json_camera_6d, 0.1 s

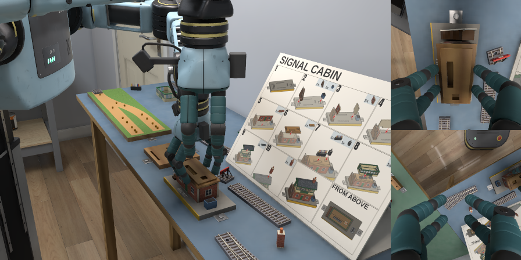R 12 15 539, 1 93 38, 5 -38 92, 27, tips 19 -22 131, 19 22 131, -19 22 131, -19 -22 131. L 3 84 825, 4 90 43, 89 -23 40, 51, tips 19 34 131, 19 -33 131, -19 -33 131, -19 34 131. Base. Camera 1310, -1 -93 -38
{"right": {"position": [0.012, 0.015, 0.539], "rotation": [-0.999, -0.013, 0.044, 0.045, -0.379, 0.924], "gripper": 0.027, "thumb": [0.019, -0.022, 0.131], "index": [0.019, 0.022, 0.131], "middle": [-0.019, 0.022, 0.131], "ring": [-0.019, -0.022, 0.131]}, "left": {"position": [0.003, 0.084, 0.825], "rotation": [-0.463, -0.360, 0.810, 0.886, -0.230, 0.404], "gripper": 0.051, "thumb": [0.019, 0.034, 0.131], "index": [0.019, -0.033, 0.131], "middle": [-0.019, -0.033, 0.131], "ring": [-0.019, 0.034, 0.131]}, "base": [0.000, 0.000, 0.000]}

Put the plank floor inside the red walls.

{"right": {"position": [0.012, 0.015, 0.539], "rotation": [-0.999, -0.012, 0.044, 0.045, -0.378, 0.925], "gripper": 0.027, "thumb": [0.019, -0.022, 0.130], "index": [0.019, 0.022, 0.131], "middle": [-0.019, 0.022, 0.131], "ring": [-0.019, -0.022, 0.131]}, "left": {"position": [0.004, 0.086, 0.828], "rotation": [-0.462, -0.331, 0.823, 0.887, -0.182, 0.425], "gripper": 0.036, "thumb": [0.019, 0.031, 0.131], "index": [0.019, -0.029, 0.130], "middle": [-0.019, -0.029, 0.131], "ring": [-0.019, 0.029, 0.130]}, "base": [0.000, 0.000, -0.001]}
